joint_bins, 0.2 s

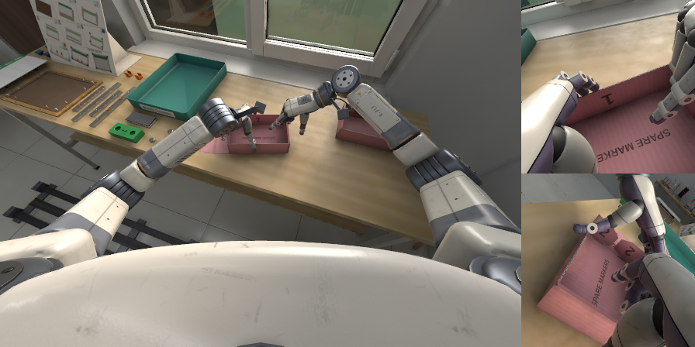R joints 54 35 -51 83 -79 72 122, 561 -92 51, 0 23 -97, -1 97 23, 71, tips 15 -12 123, 15 104 124, 6 44 74, -10 40 66, -22 39 60. L joints 43 27 -53 110 25 -76 70, 563 22 43, 7 -37 -93, -100 -4 -6, 96, tips 17 36 107, 22 -124 111, 4 -128 109, -13 -128 107, -29 -118 91. Torso joints 552. Base. Head 0 60. Camera 116 0 517, 50 0 -87, 0 -100 0

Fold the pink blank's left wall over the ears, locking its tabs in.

132 129 129 132 129 130 133 188 128 128 128 128 128 128 128 128 128 128 128 128 128 128 128 135 129 132 133 137 120 123 255 128 129 127 128 127 127 128 127 127 128 127 127 128 127 127 128 128 128 128 128 128
